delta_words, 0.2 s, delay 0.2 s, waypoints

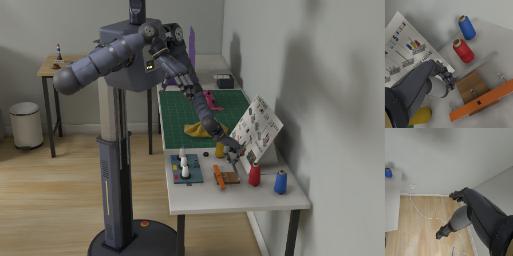R -39 544 1452, 0 100 0, 87 0 -49, 96, tips 15 -12 123, 21 106 124, 4 106 125, -13 107 122, -28 104 102. L 213 1040 1866, 3 100 2, -100 4 -8, 5, tips 16 -38 124, 24 -58 126, 6 -58 125, -10 -41 57, -22 -42 52. Base. Camera 1903, 1 42 91, 100 -2 0

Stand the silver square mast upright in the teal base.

R right 0 L left 20 up 50 away 10 tipaway 6 cw 17 tipright 16 close 5t509447458i493533481m498529480r499499499l500500499 B500500500
